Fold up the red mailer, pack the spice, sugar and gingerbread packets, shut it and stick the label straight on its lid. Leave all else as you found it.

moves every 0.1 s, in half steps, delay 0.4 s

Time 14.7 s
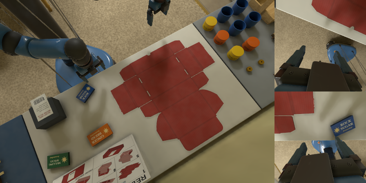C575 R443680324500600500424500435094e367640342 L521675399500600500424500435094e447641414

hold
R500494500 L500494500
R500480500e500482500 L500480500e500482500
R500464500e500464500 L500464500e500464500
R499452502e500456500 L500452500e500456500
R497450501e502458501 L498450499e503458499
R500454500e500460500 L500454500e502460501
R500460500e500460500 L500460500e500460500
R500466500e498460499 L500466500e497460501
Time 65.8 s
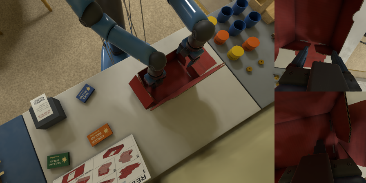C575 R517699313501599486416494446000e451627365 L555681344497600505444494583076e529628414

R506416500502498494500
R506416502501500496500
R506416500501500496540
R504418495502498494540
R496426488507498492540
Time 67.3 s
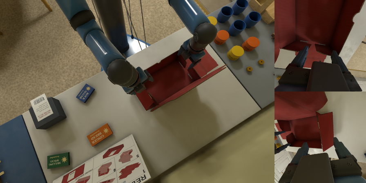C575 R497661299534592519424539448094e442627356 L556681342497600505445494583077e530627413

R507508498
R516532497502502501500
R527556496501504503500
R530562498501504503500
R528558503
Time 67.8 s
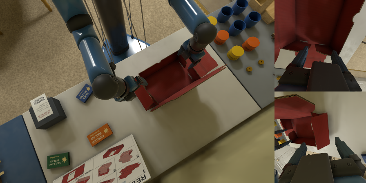C575 R495661298535591522424541449094e442627354 L556681342497600505445494583077e530627413

R524554504500502500500
R521550505
R521548507
R522544510
R528518511
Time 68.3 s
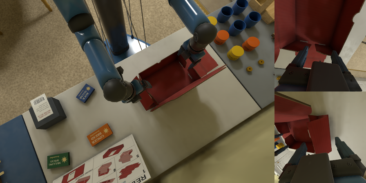C575 R502676299534591522423541451094e443627355 L556681342497600505445494583077e530627413

R535490516
R540480518
R542482520
R542486520
R542492520
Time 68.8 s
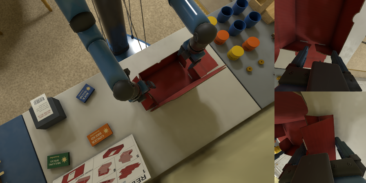C575 R507683302534591522422541452094e445627357 L556681342497600505445494583077e530627413

R528498511
hold
hold
hold
R502504494503500497484
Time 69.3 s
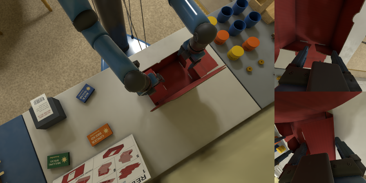C575 R517679309534592521422540451094e447627358 L556681342497600505445494583077e530627413

R499504491504500495474
R497506491
R496508492499500502468
R496510492499500504500
R498510493496500505490
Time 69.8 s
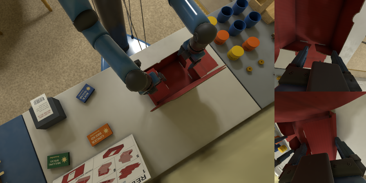C575 R517679308536590523423543452094e447627357 L556681342497600505445494583077e530627413

R502520494486502510500
R505528497476506515496
R504532499472506516500
R504536499472504516493
R501538498473504512500
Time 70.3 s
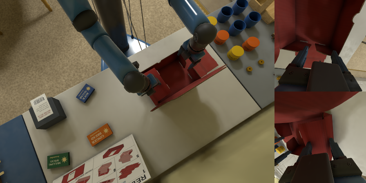C575 R515682307531594514420534450056e446627359 L555681341497600505445494583077e530627413

R503544499477504507490
R501552496477504507500
R499560496478502508485
R497564495478502508500
R502550494478502503490
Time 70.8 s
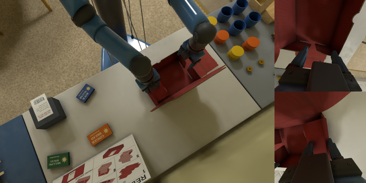C575 R514684306523597490416515447046e444629366 L555681341497600505445495583077e530627412

R496534494479502499500
R494536494481502500490
R492536493484502503490
R487536494488502504490
R485538493489502503490
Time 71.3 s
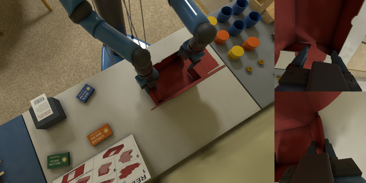C575 R513689305524592469416504446030e438630372 L555681341497600505445494583076e530627412

R484538490491502503490
R486536491494502506490
R486536491494504511490 L506520500500500500480
R485536493496504511490 L510494501500494500500
R487536494499502510490 L515466501500488500500
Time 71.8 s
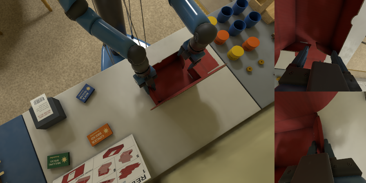C575 R512690305529588462416505446025e434631376 L556681342496600505445494583076e530627412

R487540494 L523466501498478499500
R487546494 L530486506500468500500
R487554494499502510490 L531502508502466501500
R489558494 L534504505502466501500
R489564494498502512491 L534508505502464501500
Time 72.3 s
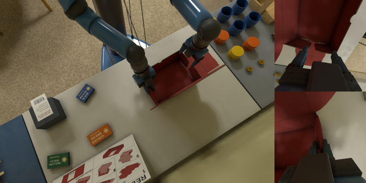C575 R512690304529588461416504446020e433631376 L559675343496600504434494575056e531627413

R489566496500502513491 L534508505502464501500
R491564497501502511492 L534506505502466501500
R492556499 L534504505500466500500
R494554500 L534506507500466500500
L534508507502466501500
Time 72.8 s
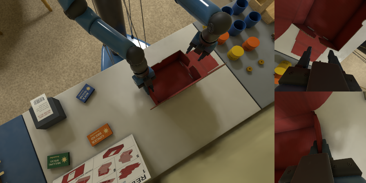C575 R511694304527588460415502447015e434631376 L568676347494600502413493549056e533627414

L534512505502466501500
L536516506502466501500
L535520508502464501500
R494548500503500503500 L533526509502464501500
L533536509500466500500
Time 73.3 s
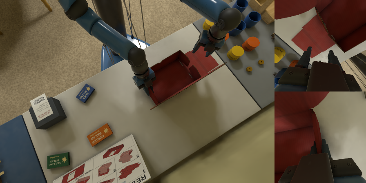C575 R511695303526587459415500447013e434631375 L575677350493600500402493521056e535627415

R496548501503500503510 L535544510500466500500
R495548503503500503504 L535548510502466501500
L535550510502466501500
L535550510500466500500
L533548509500468500500
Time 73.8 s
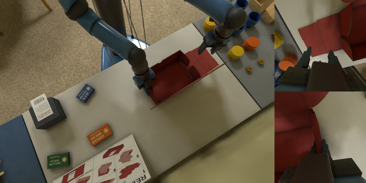C575 R511695303525588459415500447013e435631375 L584684355493600498401493487056e538627416

L520530504500480500500
hold
hold
hold
L504504495502500501500
